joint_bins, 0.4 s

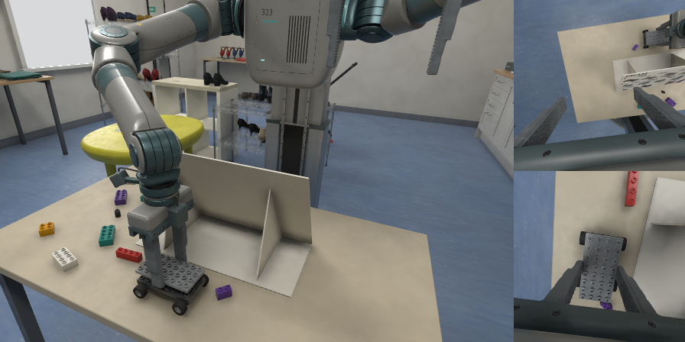R joints 78 11 -108 67 86 -66 -30, 675 -37 801, 0 0 -100, -100 0 0, 63. L joints 114 50 -95 107 109 -99 58, 551 286 1215, 0 0 -100, 0 -100 0, 128. Torso joints 781. Base. Camera 1050 301 1249, -84 -34 -42, -39 92 3

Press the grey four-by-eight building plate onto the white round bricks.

128 128 128 128 128 128 128 159 128 128 128 129 128 128 128 255 128 128 128 128
